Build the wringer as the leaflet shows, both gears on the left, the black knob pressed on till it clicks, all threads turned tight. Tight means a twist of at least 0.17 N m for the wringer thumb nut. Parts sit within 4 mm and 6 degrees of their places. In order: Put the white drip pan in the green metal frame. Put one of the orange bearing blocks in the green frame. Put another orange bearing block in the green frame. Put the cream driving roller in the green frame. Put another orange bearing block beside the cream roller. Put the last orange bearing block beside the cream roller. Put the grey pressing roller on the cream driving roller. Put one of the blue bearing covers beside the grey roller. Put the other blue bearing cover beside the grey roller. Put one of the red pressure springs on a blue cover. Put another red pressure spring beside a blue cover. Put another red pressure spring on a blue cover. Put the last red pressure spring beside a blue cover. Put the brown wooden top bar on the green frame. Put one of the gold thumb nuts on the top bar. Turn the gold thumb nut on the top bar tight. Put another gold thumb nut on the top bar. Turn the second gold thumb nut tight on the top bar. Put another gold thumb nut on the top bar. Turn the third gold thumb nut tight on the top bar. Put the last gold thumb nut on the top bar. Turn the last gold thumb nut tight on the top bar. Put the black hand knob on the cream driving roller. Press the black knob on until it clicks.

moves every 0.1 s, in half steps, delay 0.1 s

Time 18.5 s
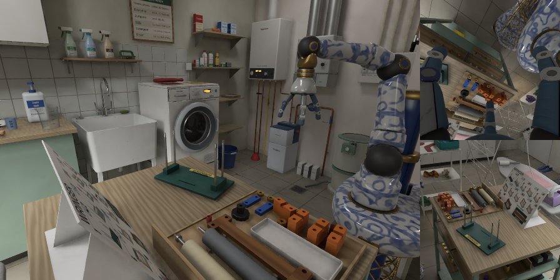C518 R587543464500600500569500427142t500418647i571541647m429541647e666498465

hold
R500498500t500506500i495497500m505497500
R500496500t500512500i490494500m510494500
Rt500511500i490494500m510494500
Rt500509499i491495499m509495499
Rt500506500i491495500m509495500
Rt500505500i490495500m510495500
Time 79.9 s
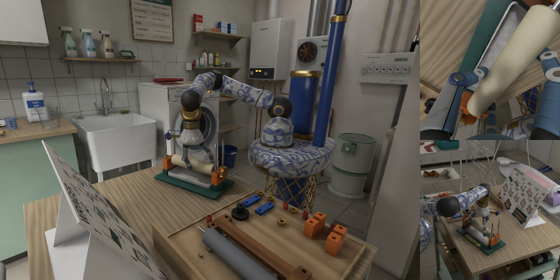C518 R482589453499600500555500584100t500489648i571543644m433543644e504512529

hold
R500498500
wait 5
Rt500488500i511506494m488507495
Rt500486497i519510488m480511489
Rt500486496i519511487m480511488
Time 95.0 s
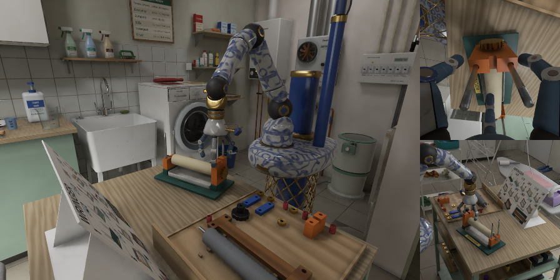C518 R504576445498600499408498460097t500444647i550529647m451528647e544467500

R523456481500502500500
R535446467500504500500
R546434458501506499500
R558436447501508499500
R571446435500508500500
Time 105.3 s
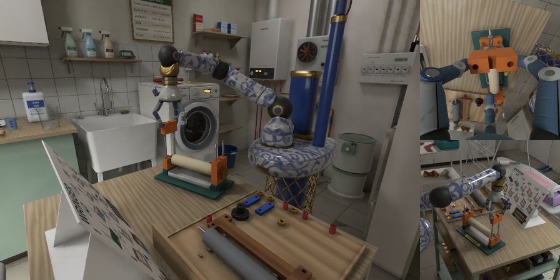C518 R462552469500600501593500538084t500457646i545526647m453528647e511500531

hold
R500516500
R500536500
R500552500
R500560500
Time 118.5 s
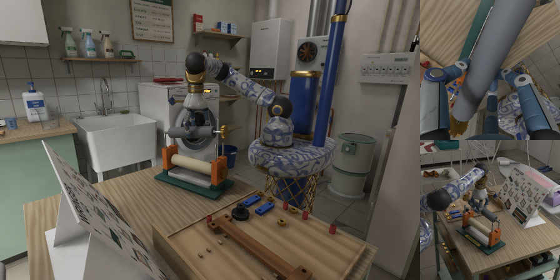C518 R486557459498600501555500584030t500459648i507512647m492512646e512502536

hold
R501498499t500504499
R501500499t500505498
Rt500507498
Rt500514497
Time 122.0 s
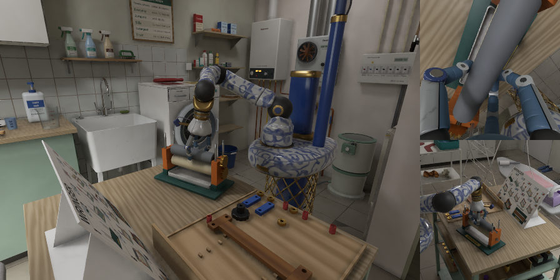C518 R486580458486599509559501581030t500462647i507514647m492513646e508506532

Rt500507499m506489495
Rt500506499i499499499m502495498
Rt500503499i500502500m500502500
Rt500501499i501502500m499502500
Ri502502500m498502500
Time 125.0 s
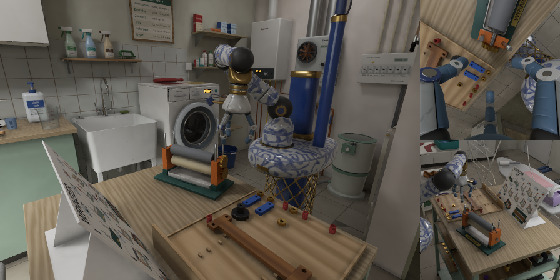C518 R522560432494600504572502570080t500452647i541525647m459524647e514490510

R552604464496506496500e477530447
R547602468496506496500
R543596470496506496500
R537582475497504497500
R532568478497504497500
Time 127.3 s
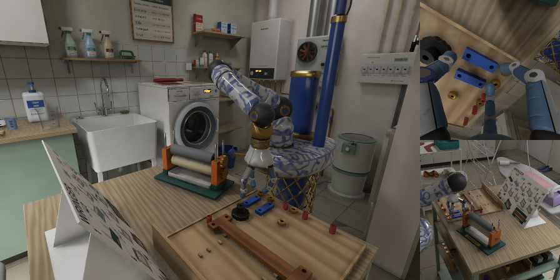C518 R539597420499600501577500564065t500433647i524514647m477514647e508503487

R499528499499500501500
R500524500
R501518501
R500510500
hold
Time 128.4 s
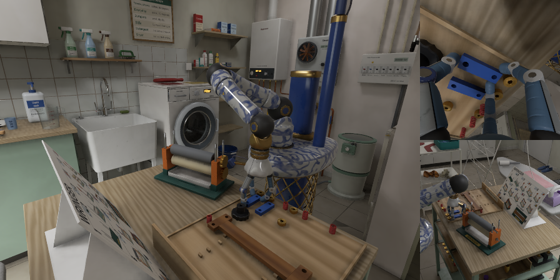C518 R539604420498600500577501564054t500439647i520511649m482510648e508505485

Rt500502500i491495501m508495501
Rt500503499i490495499m510495499
Ri489495498m511495498
Rt500502499i489495497
Rt500501501
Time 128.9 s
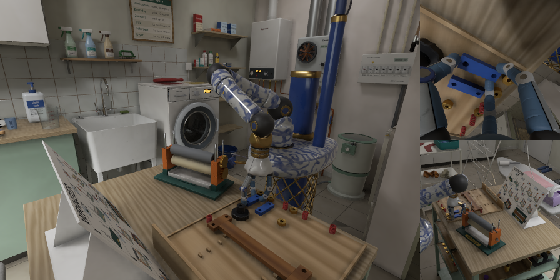C518 R539603420499600500576501564051t500439646i519510652m484508651e508505485

Rt500500502
hold
hold
Rt500504499
R497506500t500506498
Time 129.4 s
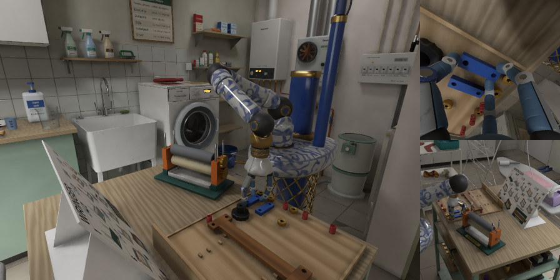C518 R539603420499600500576501564052t500438647i519510652m484508652e508505485

R494490503t500506497e498498510
R491468505500498500500t500505498e500488520
R483444514500494500500t500503500i489495497e504474535
R474430522500492500500t500502502e506468552
R465416530500490500500e509466567
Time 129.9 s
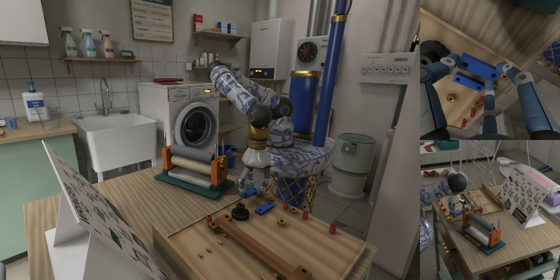C518 R535590424499600500574501568051t500438646i519509652m483508652e508501493

R460402536500488500500e513464574
R455392540500486500500e514468575
R454390542501486499500e517472572
R454394542503486500500e517480564
R452404543503486500500
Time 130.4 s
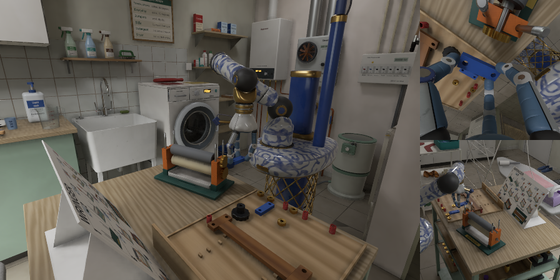C518 R524565434499600500566501575051t500438646i519509652m483507652e512493513

R450426546501484499500
R448450544501484499500
R454476539501486501500
R464494532501488501500
R480500519
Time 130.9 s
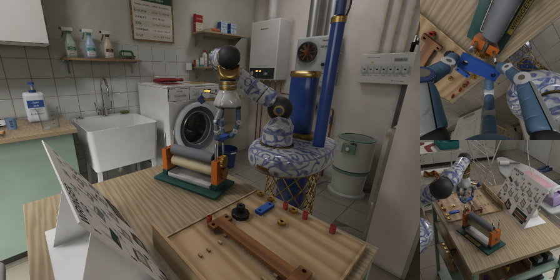C518 R512553444499600500555500583051t500438646i519509652m483507652e513494525

hold
R499500499
hold
hold
R500502497506502500500
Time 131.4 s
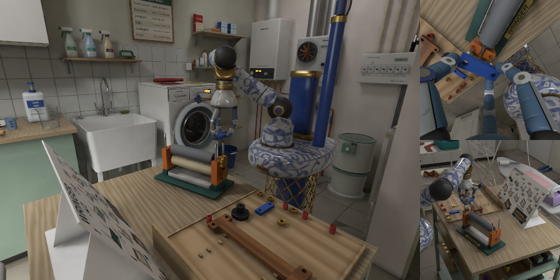C518 R511553445499600501555500584051t500438646i519509652m483507652e513494526

R499506493508502500500
R499508493507502502500
R499510496504502501500
R500510497
R500510497
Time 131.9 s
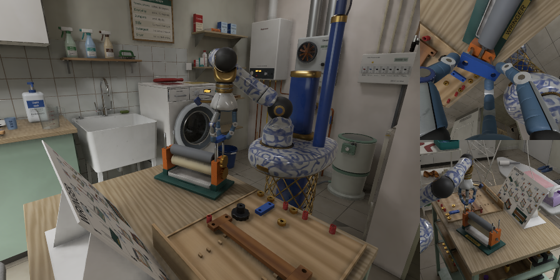C518 R511555444499600506556496583051t500438646i519509652m483507652e513494521

R500510500
R501510501
R500498500
hold
hold
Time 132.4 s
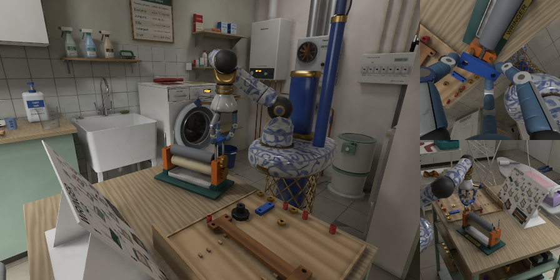C518 R511556444498600506556496583051t500438646i519508652m483507652e513494521

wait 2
R500500500
hold
R500496503
R500492503499500499500
R501498501
R500506500499500499500
R500510500
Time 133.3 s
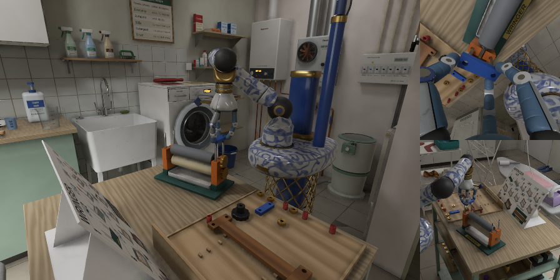C518 R511556444499600505556496583051t500438646i519508652m483507652e513494522

R500512500
R500508500
R500504500
hold
hold
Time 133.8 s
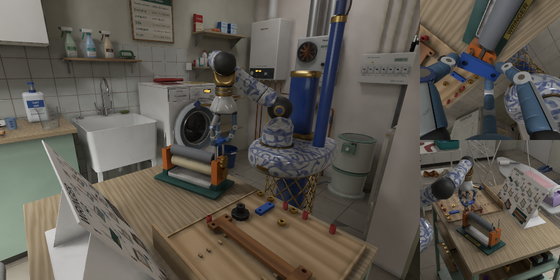C518 R511558444499600505556496583051t500438646i519508652m483507652e512495522

R500502500
R500514500
R500528500
R500540500
R503546500
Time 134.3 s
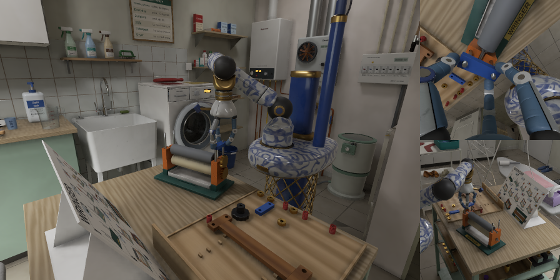C518 R511563444500600505556496583051t500438646i519508652m483507652e511497522

R503544500
R501536499
R500526500
R500516500
R500508500
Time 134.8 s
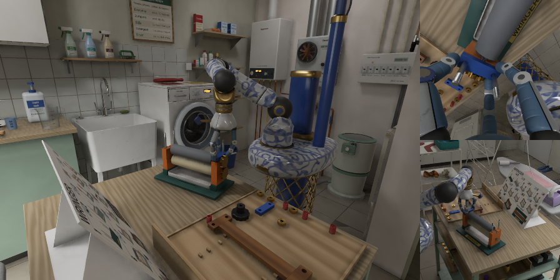C518 R511572444500600505556496583051t500438646i519508652m484507652e509499521

R500502500499500501500
hold
hold
Rt500489499i503502500m494504500
Rt500487499i508506499m492506499
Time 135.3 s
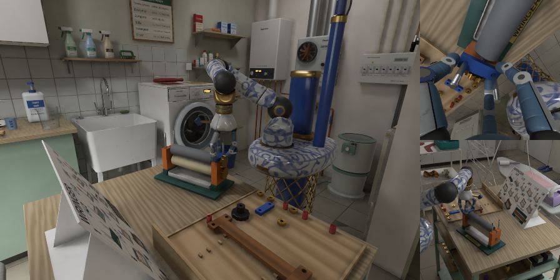C518 R511572444499600504556497583053t500437646i520508652m483507652e509499522

Rt500486498i507507499
Rt500493500i507507499m492506499
Rt500501501i502502498m497502498
Rt500505501i500500497m499501497
Rt500506501m501500497
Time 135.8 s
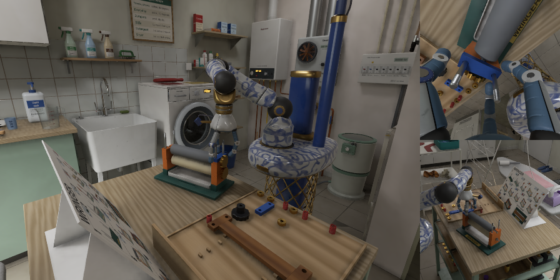C518 R511572444499600504556497583072t500426646i526515650m475513649e509499522

Ri499499497
Ri499500498
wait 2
R500478500t500516501i516509499m484510499
R500456500t500518500i521512499m479512499e507490502
R500436500t500512499i521512499m479513499
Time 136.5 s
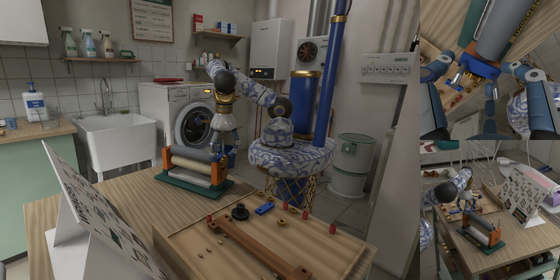C518 R511569444499600504556497583073t500437647i531518647m470517647e510498522

R501426499500502500500t500503499
R507424493500512500500i506504500
R514432483500524500500
R523466472500542500500
R532504464500558500500m499500500
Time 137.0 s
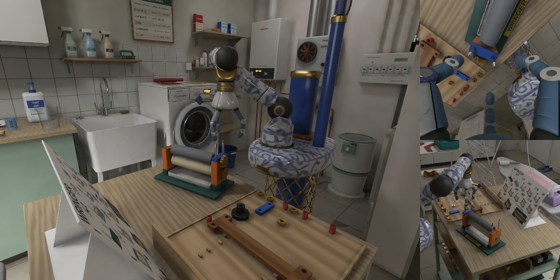C518 R513551442499600504566498575094t500444646i547527646m453528646e516489519

R536524460500566503500
R536530460500566503500e518476458
R536538460499566501500
R536546460496566501500
R536552460497566503500
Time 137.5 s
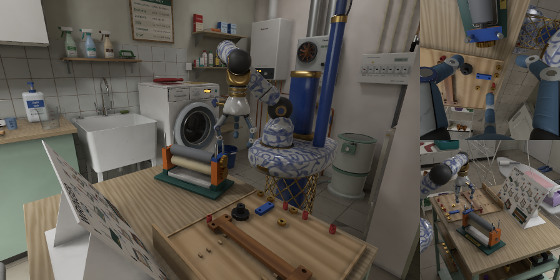C518 R522559431499600504597500523094t500445646i547528647m453527646e521482507

R536556460499566501500
R536562460497566500500e508498442
R536568460497566500500e505504442
R535576461499564501500e507508435
R535580461497562503500e507514432
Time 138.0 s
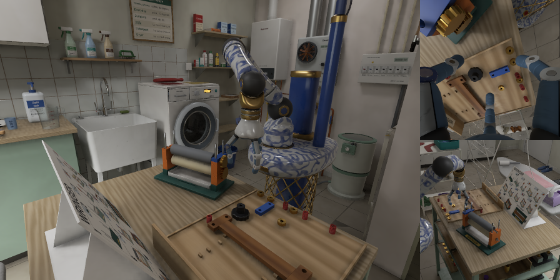C518 R532576420499600503593501463094t500445646i547528647m452527646e524482490

R530574465496558501500
R526562472497550500500
R520548478497538500500
R514536483499526501500
R509520492500514500500
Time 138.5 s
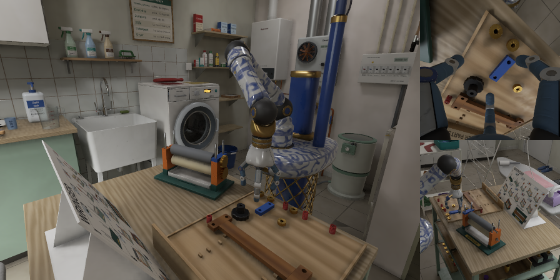C518 R539594412499600501567501426094t500445646i547528647m452527646e526486476

hold
hold
hold
R500512500
R500526500499500501500
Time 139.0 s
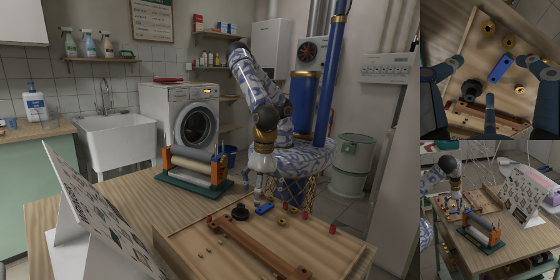C518 R539595411499600501564501423094t500445646i547528647m452527646e526487475

R500532500
R500528500
R499524501
R500518500
hold
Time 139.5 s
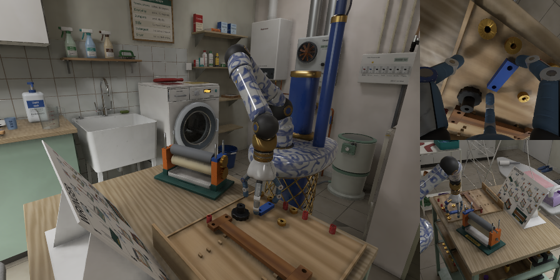C518 R539603411499600500564501423094t500445646i547528647m452527646e525490472

R500502500
hold
hold
Ri492495500m509495500
Ri488493500m512493500
hold
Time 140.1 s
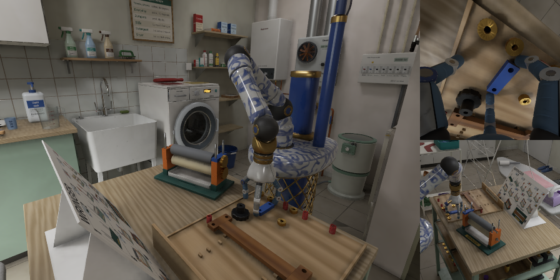C518 R539604411499600500564501423086t500445646i543524647m458524646e525490472

Ri490495500m510495500
Ri485494499m515494499
Ri481494497m518495498
Ri478495496m521496497
Ri476498496m524499496
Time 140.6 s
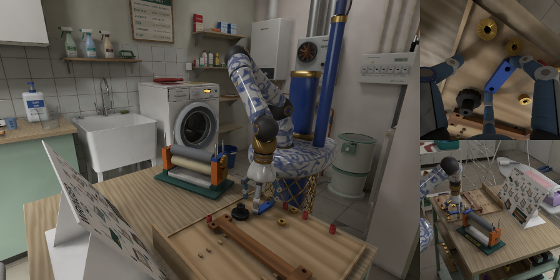C518 R539603411499600500564501423082t500444646i541520647m459520647e525490472

Ri475500495m526501495
hold
hold
R497480503
R493458507e501482527
R483440514500498500500
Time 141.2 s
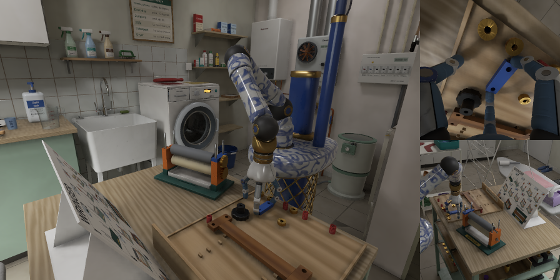C518 R539601411499600500564501423084t500444646i542522647m460523647e525488474

R473428521
R463412528500496500500
R457398533
R453390534501496499500e518462574
R451386536501494499500e518468571
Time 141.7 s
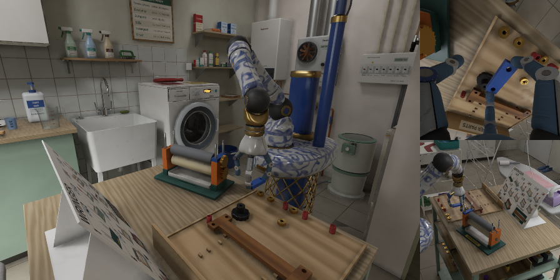C518 R530578418499600500566501425084t500444646i542522647m460523647e529477492

R445386539501494499500e524472566
R440394544500494500500e524476560
R424424556500492500500e509490558
R407456570503492500500e493504556
R397478577503490500500
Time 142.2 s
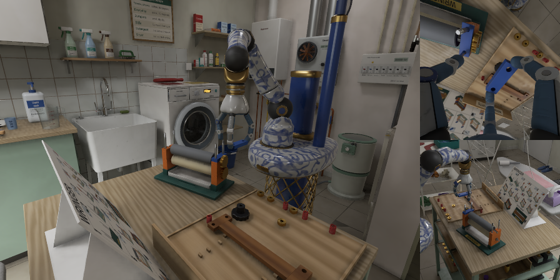C518 R511552433499600500571501430084t500444646i542522647m460523647e533473509

R394488577500490500500
R392496578500490500500
R392502581501490501500
R392506578501490501500e468532539
R392506578501490501500e464538535
